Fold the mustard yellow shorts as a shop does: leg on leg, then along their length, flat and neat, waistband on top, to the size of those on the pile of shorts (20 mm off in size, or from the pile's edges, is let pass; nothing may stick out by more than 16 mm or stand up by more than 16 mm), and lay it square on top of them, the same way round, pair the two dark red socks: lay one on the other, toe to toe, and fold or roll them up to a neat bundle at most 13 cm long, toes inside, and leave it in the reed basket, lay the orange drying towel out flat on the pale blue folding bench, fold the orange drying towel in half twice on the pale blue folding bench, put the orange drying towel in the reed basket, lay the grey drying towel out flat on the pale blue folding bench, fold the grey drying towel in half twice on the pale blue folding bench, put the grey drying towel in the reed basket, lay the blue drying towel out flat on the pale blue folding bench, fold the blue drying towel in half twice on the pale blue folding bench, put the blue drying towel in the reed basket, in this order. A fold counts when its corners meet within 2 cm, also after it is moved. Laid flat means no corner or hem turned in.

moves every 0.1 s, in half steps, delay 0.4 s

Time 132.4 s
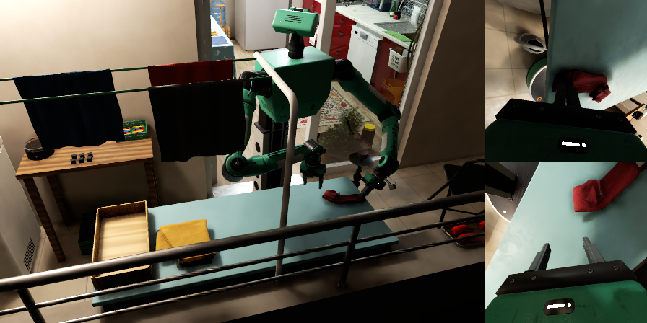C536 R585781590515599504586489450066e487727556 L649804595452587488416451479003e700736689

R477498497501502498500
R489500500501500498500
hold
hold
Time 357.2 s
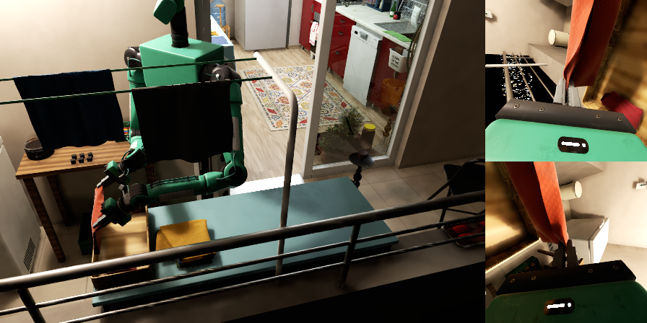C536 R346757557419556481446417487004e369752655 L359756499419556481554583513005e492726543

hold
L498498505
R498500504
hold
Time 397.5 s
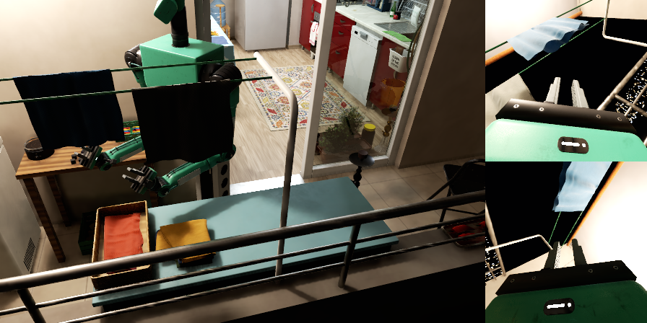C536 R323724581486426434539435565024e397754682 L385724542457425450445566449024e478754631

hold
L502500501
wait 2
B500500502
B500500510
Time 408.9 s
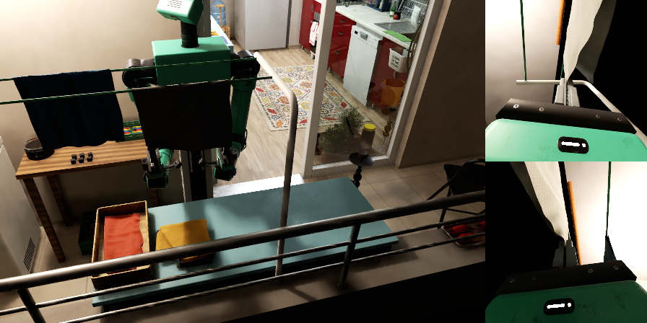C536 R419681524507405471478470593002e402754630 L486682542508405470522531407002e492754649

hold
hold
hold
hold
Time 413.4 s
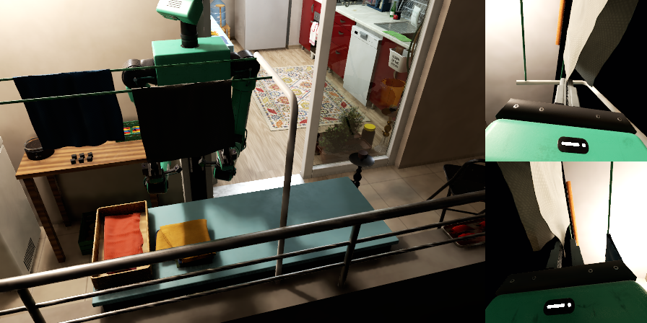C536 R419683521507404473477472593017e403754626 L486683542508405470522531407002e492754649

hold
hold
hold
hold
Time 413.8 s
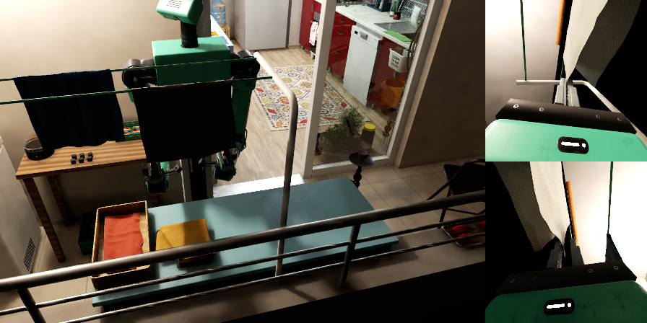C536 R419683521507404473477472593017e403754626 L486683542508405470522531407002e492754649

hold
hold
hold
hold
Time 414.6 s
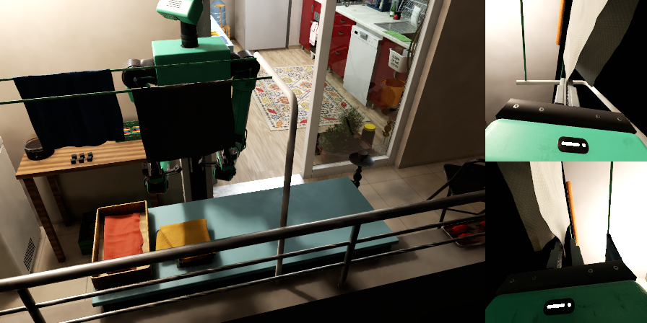C536 R419683521507404473477472593017e403754626 L486683542508405470522531407002e492754649

hold
hold
hold
hold
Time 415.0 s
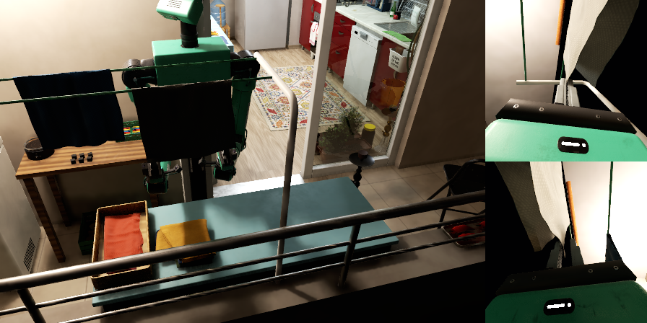C536 R419683521507404473477472593017e403754626 L486683542508405470522531407002e492754649

hold
R501490503
R502482501
R503480499
R504482500
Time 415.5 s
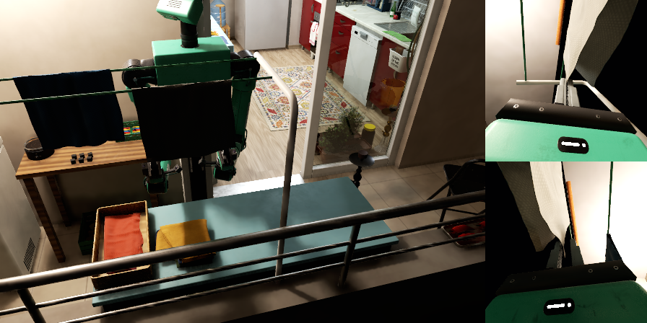C536 R419683521507404473477472593017e403754626 L486683542508405470522531407002e492754649

hold
hold
R499498502
hold
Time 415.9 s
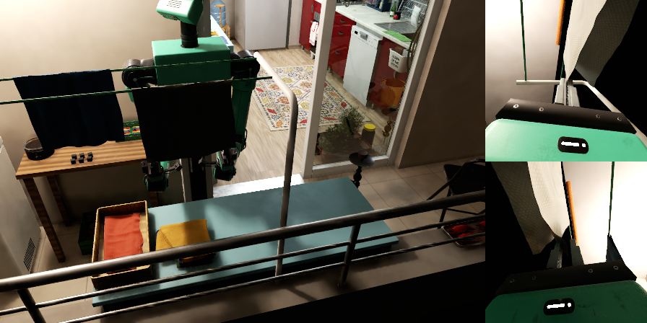C536 R420680520507404473477472593017e403754625 L486683542508405470522531407002e492754649

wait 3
R501498503500500500492
hold
R500498504500500500497
hold
R501498503499500502505
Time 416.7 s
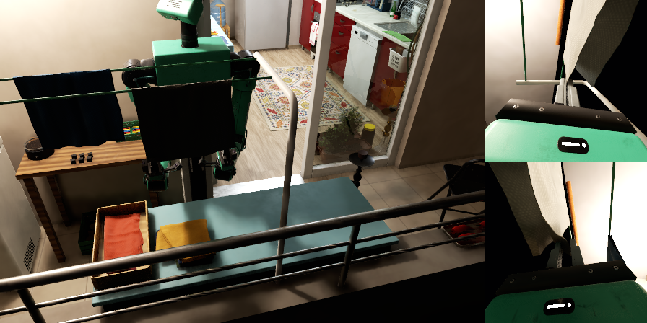C536 R420679520507404473477472593017e404754624 L486683542508405470522531407002e492754649

hold
R499498502
hold
R501498503500500500495
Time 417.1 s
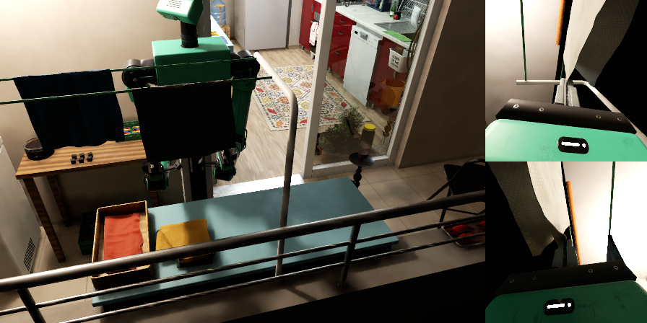C536 R420679520507404473477472593007e403754624 L486683542508405470522531407002e492754649

hold
hold
R498498504
hold
hold
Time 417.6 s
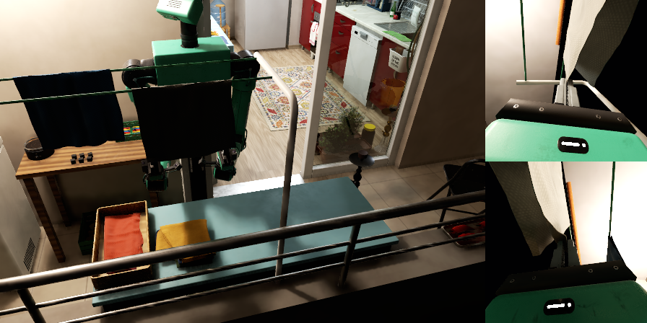C536 R420679520507404473477472593002e403754624 L486683542508405470522531407002e492754649

hold
R502498514504496500500 L505492509504502500500
R507496529510494502500 L511486516508504501500
R510490546514494504500 L518478528512506503500
R513484554516492503500 L524474535514508502500
R516482553516492503500 L525470537514508502500
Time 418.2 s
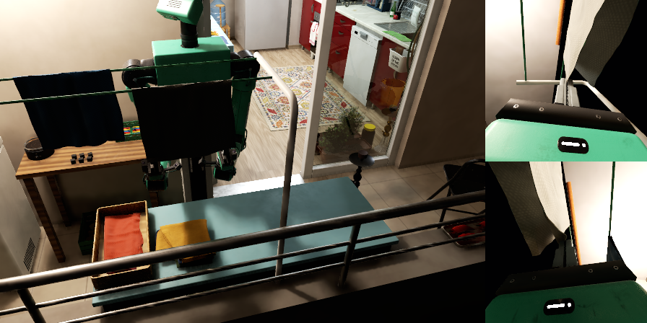C536 R420679520507404473477472593002e403754624 L486682542508405470522531408002e492754649

R519482550517490505500 L525470537516508503500
R520478548516490507500 L524470539516510503500e526502551
R519474546515490506500 L522468540516510503500e531500549
R520470544515488506500 L521468542516510503500e523498547
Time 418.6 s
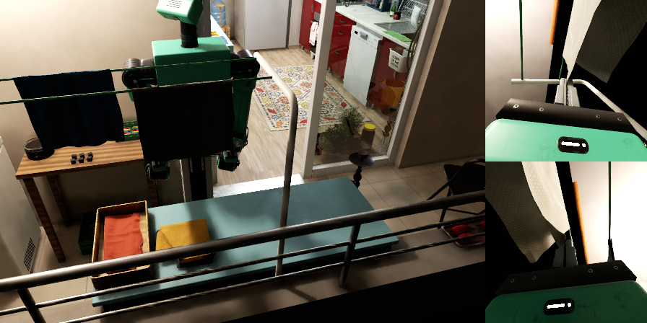C536 R422677530511408463473461588002e401754636 L490678547507408461517540410002e494755657

R520468544515490506500 L521468542516510503500e518496548
R521466542513490506500 L521468542514510502500e518496543
R520466539511492505500 L519468541513508501500e518494539
R514474528509494504500 L515476531508506501500e514496528
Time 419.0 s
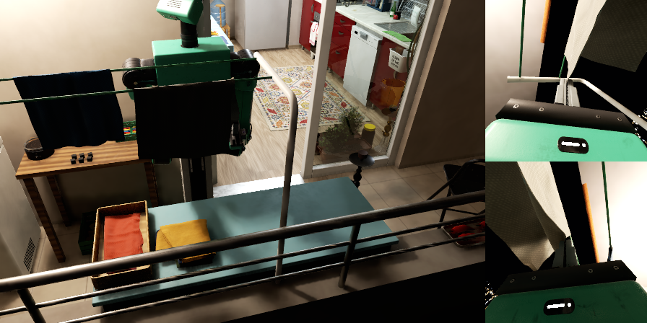C536 R427672539518414453469449580002e397753648 L495671556505414449510552415002e499755668

R510484517505496502500 L508486521506504501500e508498517
R505494509 L502494510e503500508
Le499500502
L499498502
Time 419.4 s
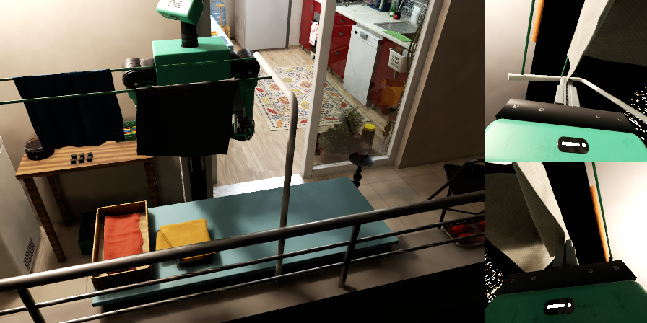C536 R431665548525420446466440573002e391753655 L499664564502420440503560420002e504754677

R497498503
hold
hold
B495503502
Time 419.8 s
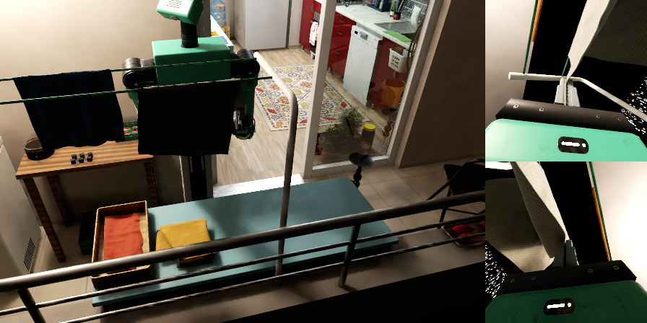C536 R432664549526421445465439571002e390753655 L500663566502422438502562422002e505754680

B484508505
B472514508
B461520511
B453524514
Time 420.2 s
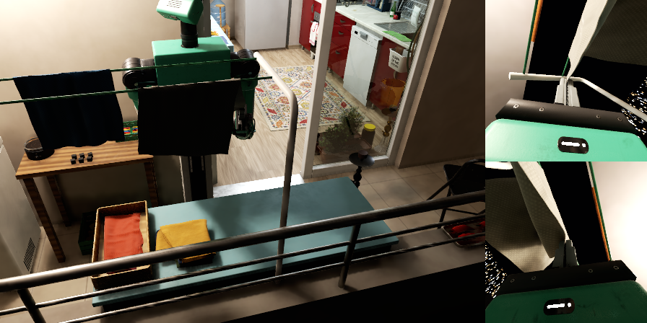C536 R432664549526421445465439571002e389753655 L500663566502422438503562422002e504754680

B448527516
R503500499502500501500 B447527516
B449526515
B455523514
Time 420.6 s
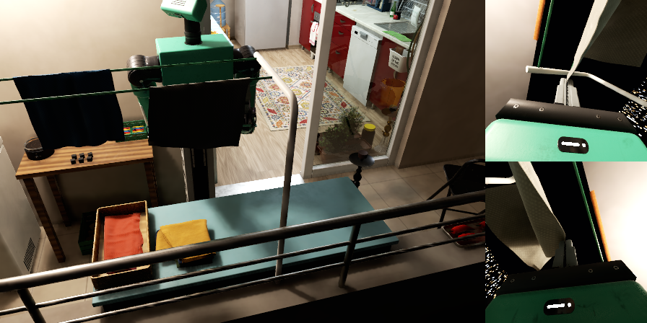C536 R438664564528421446463439570002e392752667 L506663583503421438505562422002e507754694

B464518511
B475513508
B487507504
R496502489
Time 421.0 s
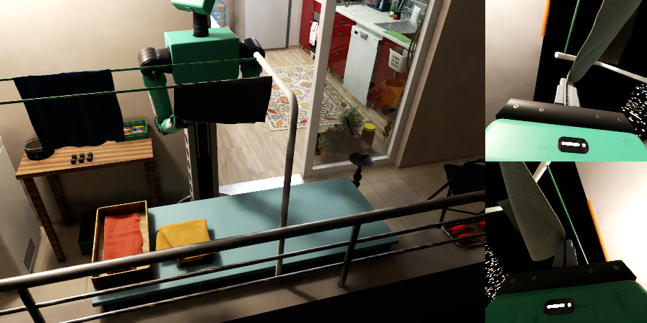C536 R450663590530421447460439568002e398753689 L516663612506421438508562422002e511754722

hold
hold
hold
hold
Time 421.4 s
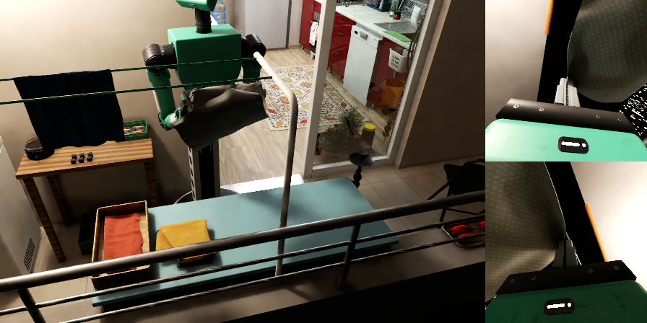C536 R453663601532421447459439567002e400753701 L519663624508421439510562422002e512754736

hold
hold
hold
hold
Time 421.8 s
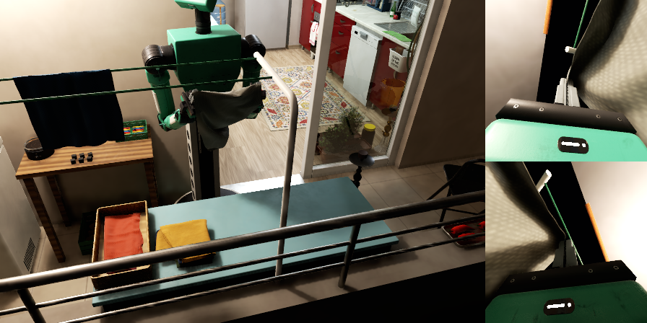C536 R453664599532421447459438567002e400753701 L519663622508422438510562422002e512754736

hold
hold
hold
hold
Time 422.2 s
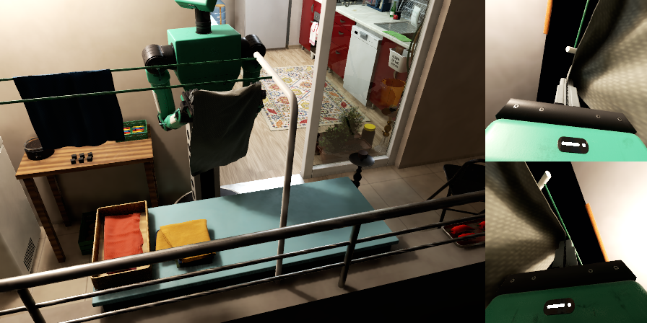C536 R453664599532421447459438567002e400753701 L519663622508422438510562422002e512754736

hold
hold
hold
hold
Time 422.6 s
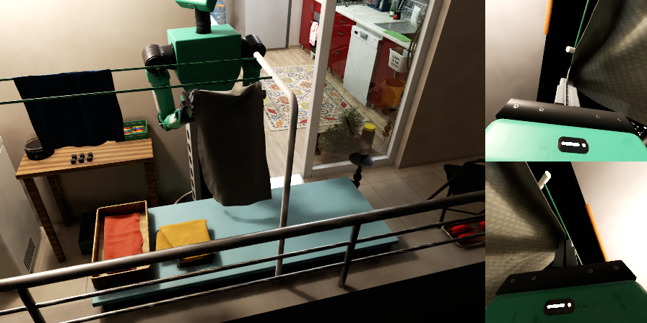C536 R453664599532421447459438567002e400753701 L519663623508422439510562422002e512754736

hold
hold
hold
hold
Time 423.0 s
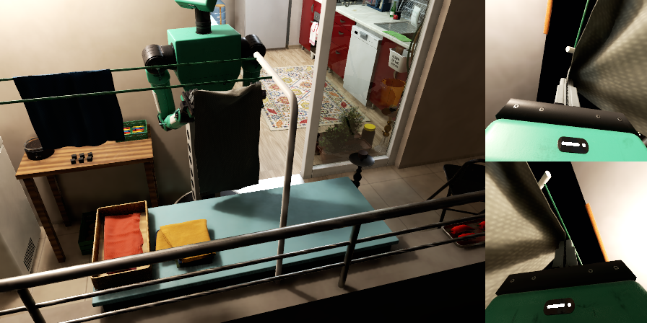C536 R453664599532421447459438567002e400753701 L519663623508422438510562422002e512754736

hold
hold
hold
hold
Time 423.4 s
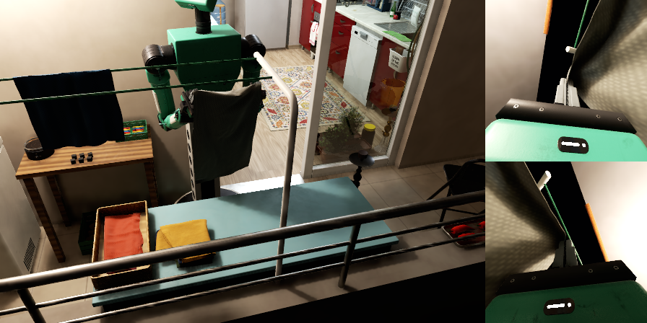C536 R453664599532421447459438567002e400753701 L519663622508422438510562422002e512754736

hold
hold
hold
hold
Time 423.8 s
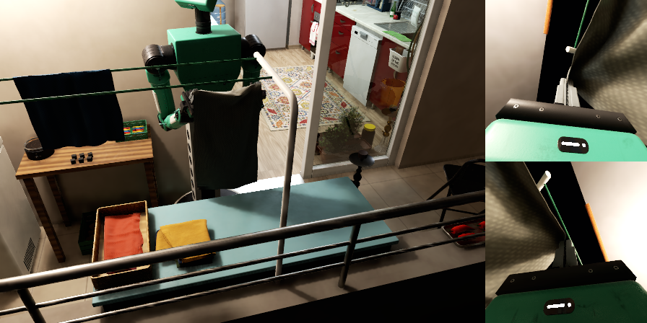C536 R453664599532421447459438567002e400753701 L519663623508422438510562422002e512754736

hold
hold
hold
hold
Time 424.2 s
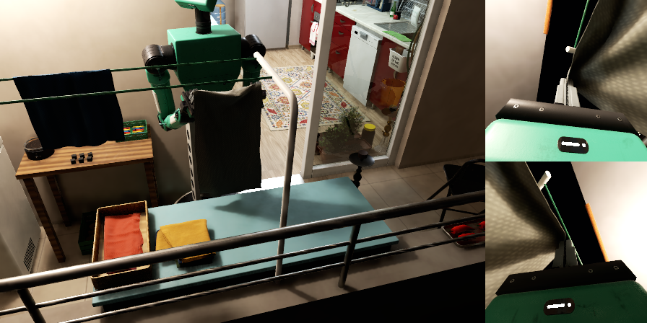C536 R453664599532421447459438567002e400753701 L519663623508422438510562422002e512754736

hold
hold
hold
hold
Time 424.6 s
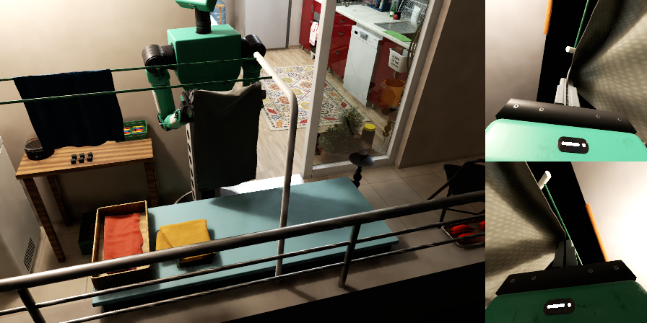C536 R453664599532421447459438567002e400753701 L519663622508422438510562422002e512754736

hold
B503498507
B509495520
B516491536
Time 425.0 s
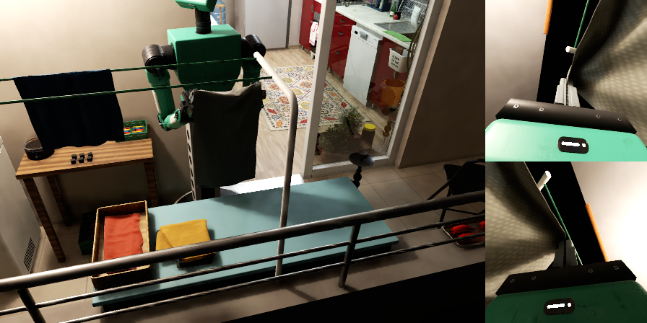C536 R453664599532421447459438567002e400753701 L519663623508422438510562422002e512754736

B522488550
B526486560
B529485566
B529485567
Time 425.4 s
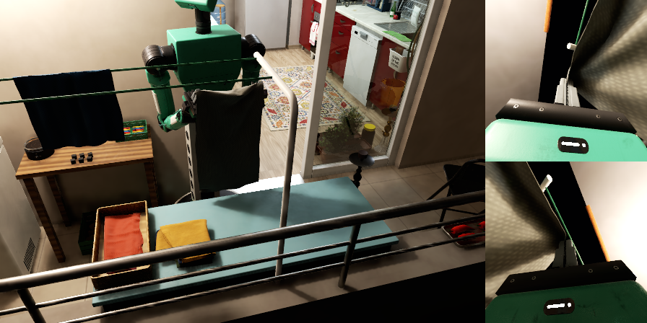C536 R459663597535421449455439565002e400753694 L524663624511421439515562423002e510754736

B527486563
B524487556
B519490544
B512494528
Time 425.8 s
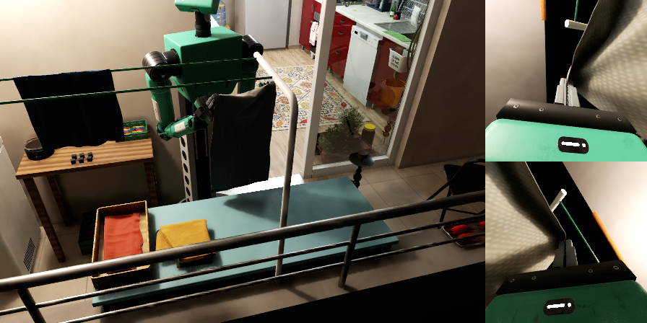C536 R477664587543421456445438556002e402753677 L536663624521422442527562426002e505754734

B505497513
B501496510
B501491521
B503484537
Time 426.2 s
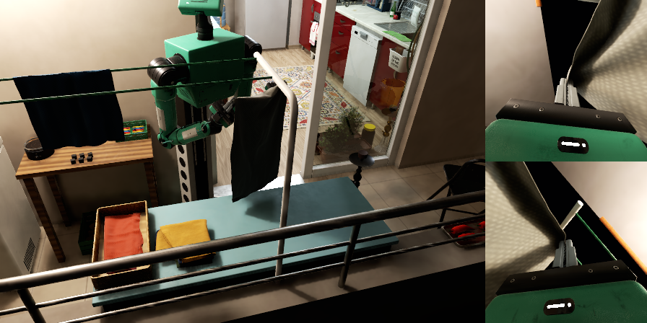C536 R495664581549421463437438547002e407753657 L548663627530422446538562432002e499754731

B505478550
B507473560
B507471565
B507471567
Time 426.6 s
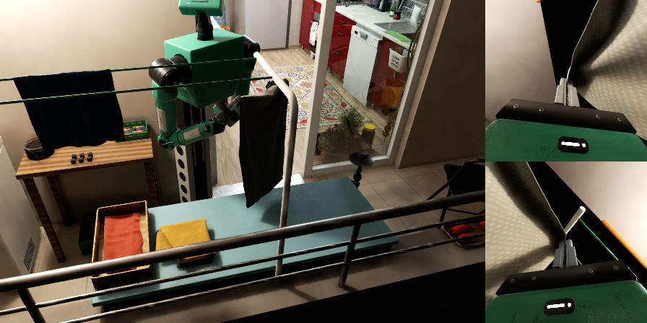C536 R499663583551421466434438543002e408752652 L549663632533421448542562434002e496754731

B507473565
B506477557
B504481545
B503486532
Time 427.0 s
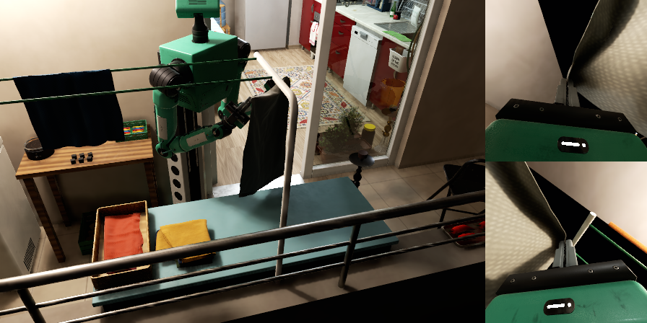C536 R511664582557421476427438530002e408753636 L551663639542422454554562443002e481754728

B501493515
hold
hold
hold
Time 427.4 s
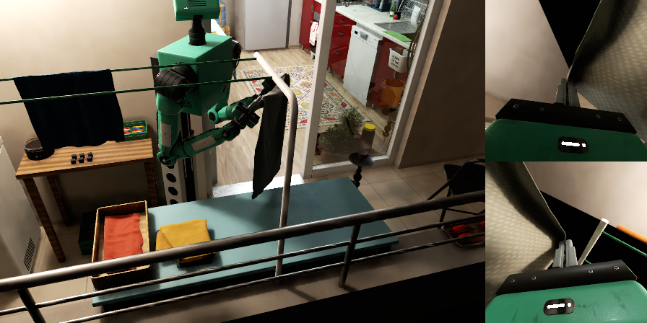C536 R522664584560421485423438517002e412753618 L552663648549422462562562453002e466754723

hold
hold
hold
hold
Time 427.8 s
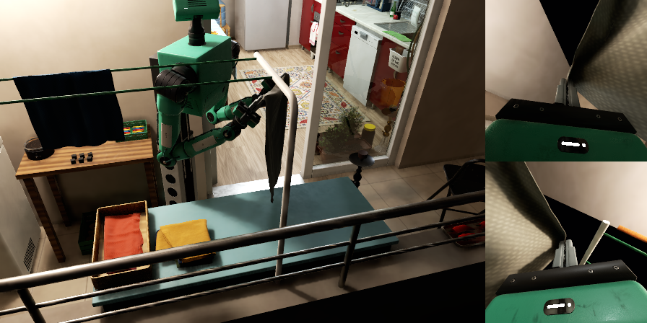C536 R522663585560421486423438517002e412753617 L552663649550422463563562453002e465754723

hold
hold
hold
hold
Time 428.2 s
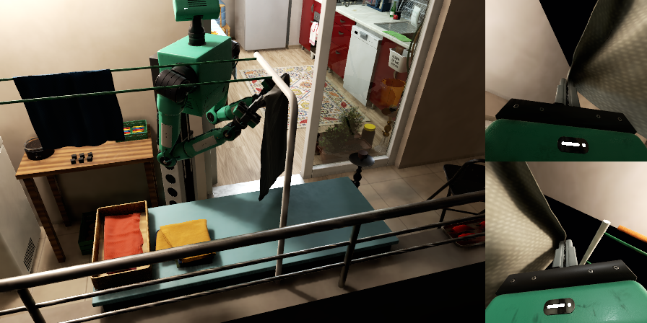C536 R522664585560421486423438517002e412753618 L552663649550422463563562453002e465754723

hold
hold
hold
hold
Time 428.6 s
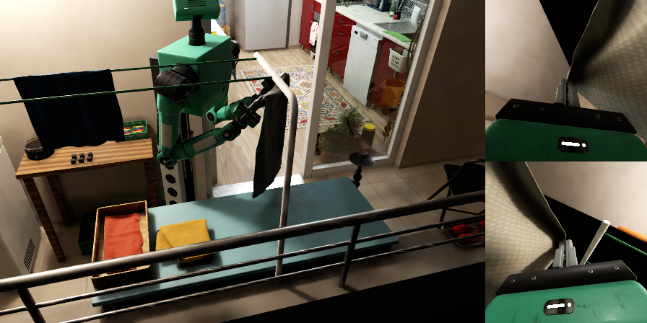C536 R522664585560421486423438517002e412753618 L552663649550422463563562453002e465754723

hold
hold
hold
hold
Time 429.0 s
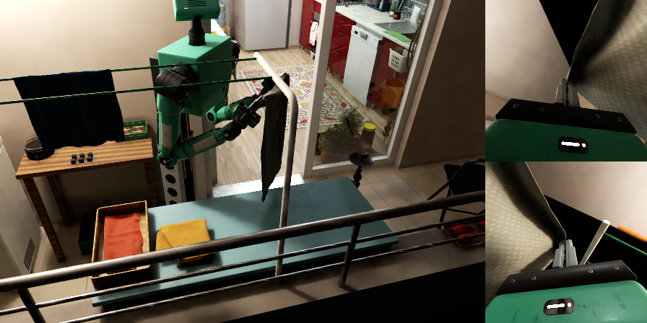C536 R522664585560421486423438517002e412753618 L552663649550422463563562453002e465754723

hold
hold
hold
hold
